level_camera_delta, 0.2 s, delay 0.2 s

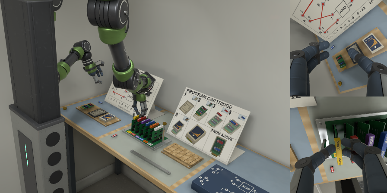R 10 847 1640, 8 99 -9, 69 -12 -71, 10, tips 0 -14 145, 12 13 147, -12 13 146. L -243 680 1775, 36 75 56, 13 56 -82, 37, tips 0 28 146, 12 -26 147, -12 -26 147. Base. Camera 1754, 2 41 91, 100 -5 0

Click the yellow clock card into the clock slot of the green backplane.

R500499500500500500503t500499500i500502500m500502500 L500500500500500500499t500500500i500500500m500500500 B500500500
